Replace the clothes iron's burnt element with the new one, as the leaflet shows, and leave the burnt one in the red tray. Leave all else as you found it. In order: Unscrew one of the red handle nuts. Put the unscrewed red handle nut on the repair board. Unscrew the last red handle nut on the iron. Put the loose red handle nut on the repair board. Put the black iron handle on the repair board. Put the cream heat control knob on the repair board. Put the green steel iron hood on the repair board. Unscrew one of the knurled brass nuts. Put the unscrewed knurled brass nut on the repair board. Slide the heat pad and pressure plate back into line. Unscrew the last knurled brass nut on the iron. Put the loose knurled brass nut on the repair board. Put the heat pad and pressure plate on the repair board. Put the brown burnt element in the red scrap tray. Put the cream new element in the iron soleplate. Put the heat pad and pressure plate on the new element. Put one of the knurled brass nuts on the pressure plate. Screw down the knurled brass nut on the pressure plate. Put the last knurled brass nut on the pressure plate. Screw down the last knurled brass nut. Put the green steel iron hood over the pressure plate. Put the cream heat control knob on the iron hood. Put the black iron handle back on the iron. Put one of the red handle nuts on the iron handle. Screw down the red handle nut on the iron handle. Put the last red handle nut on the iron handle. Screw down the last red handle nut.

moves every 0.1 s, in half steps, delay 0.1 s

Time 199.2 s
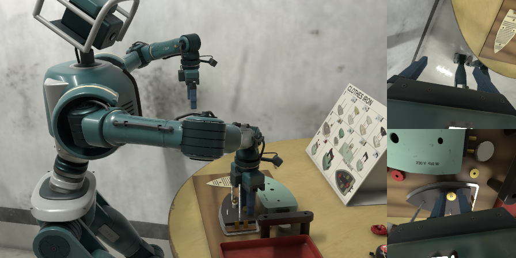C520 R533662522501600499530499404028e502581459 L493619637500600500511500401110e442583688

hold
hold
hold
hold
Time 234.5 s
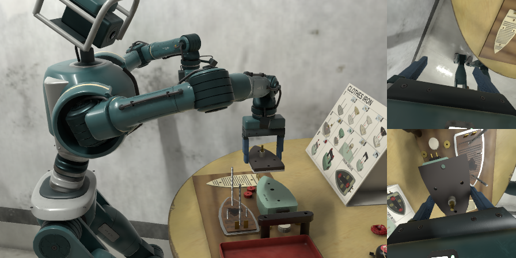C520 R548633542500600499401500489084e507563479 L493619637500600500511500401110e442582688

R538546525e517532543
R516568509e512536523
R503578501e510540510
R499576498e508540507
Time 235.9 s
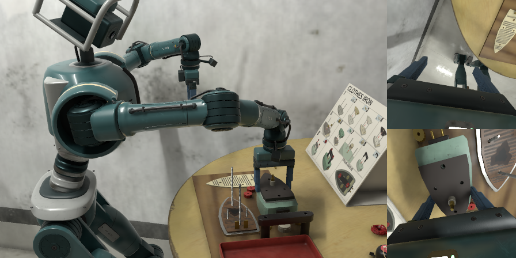C520 R555659546501600499401501489084e512578490 L493619637500600500511500401110e442582688

hold
R500498500
hold
R500496500
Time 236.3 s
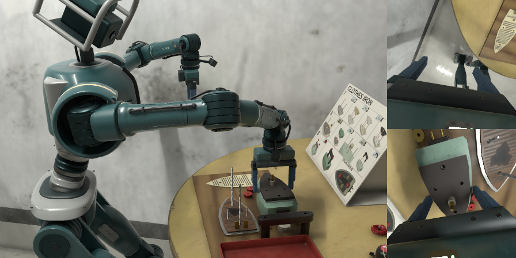C520 R555659546501600499401501489098e512578490 L493619637500600500511500401110e442582688

R500480500
R500460500
R500442500
R500430500
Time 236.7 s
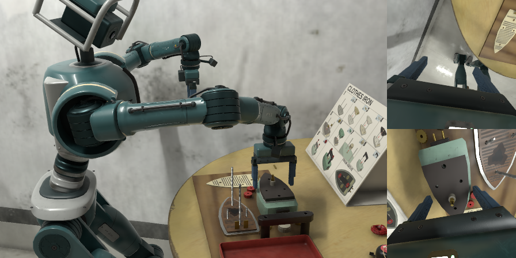C520 R555655546501600499401501489098e512576489 L493619637500600500511500401110e442582688

R497422499e492458493
R493422495e488452491
R473436483e484458470
R450456466
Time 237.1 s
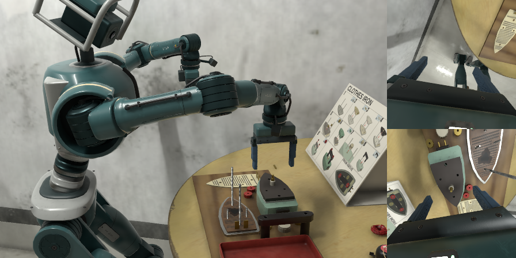C520 R554638546501600499401501489098e510567487 L493619637500600500511500401110e442582688

R431474453
R421488447
R418498445
R421500447501500502500e465486431
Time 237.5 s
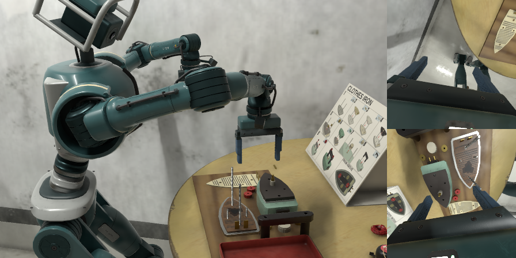C520 R540632537501600499401501489098e504561473 L493619637500600500511500401110e442582688

R436500457
R454502470
R475502484
hold
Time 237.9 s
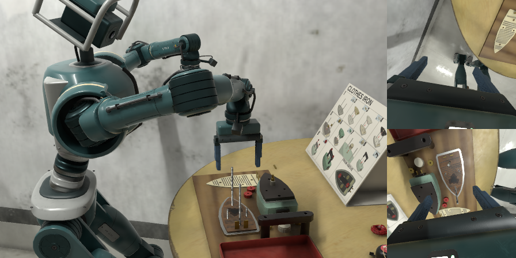C520 R526632528501600500401501489098e498559460 L493619637500600500511500401110e442582688

hold
hold
R499522498
R499544498
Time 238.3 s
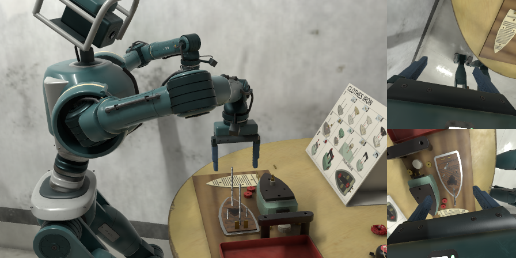C520 R525632527501600500401501489098e497559460 L493619637500600500511500401110e442582688

R499562498
R500570500
R500574500e515528510
R502576499e515528510
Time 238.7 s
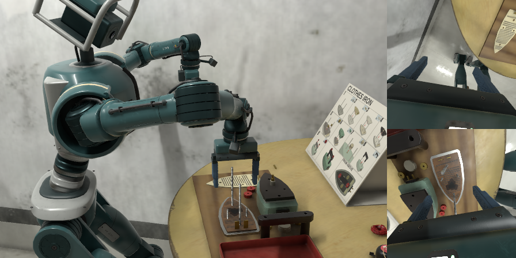C520 R525646527501600499401500489098e500565460 L493619637500600500511500401110e442582688

R500574500e516532512
R500572500e515534510
R500558500e511526512
R501542502
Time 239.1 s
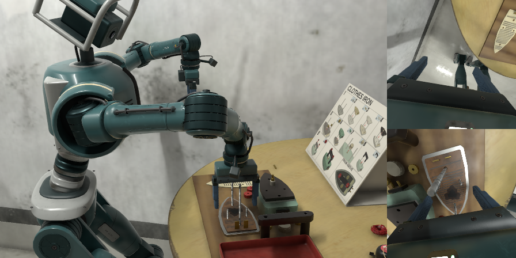C520 R525662526500600499401500489098e503572463 L493619637500600500511500401110e442582688

R500528500
R500518500
hold
R500502500
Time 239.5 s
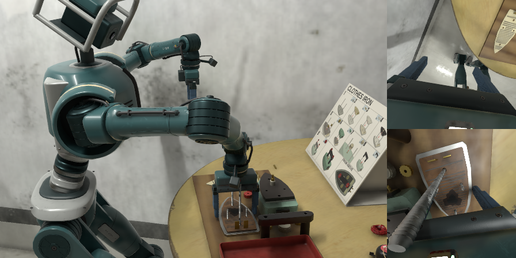C520 R525668527501600499401501488098e505575465 L493619637500600500511500401110e442583688

R500500500500500500460
R500500500500500500460
R500500500500500500460
R500500500500500500460
